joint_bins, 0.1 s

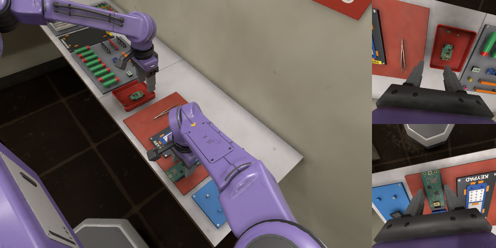R joints 130 23 50 110 101 73 -130, 439 -77 816, -1 0 -100, 9 100 0, 50. L joints 128 37 48 90 -33 -90 59, 548 224 864, 0 0 -100, 9 100 0, 50. Torso joints 591. Base. Camera 215 -264 1406, 46 39 -80, 71 -70 6

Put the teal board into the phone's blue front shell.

128 128 128 128 128 128 128 136 128 128 128 128 128 128 128 136 128 128 128 128
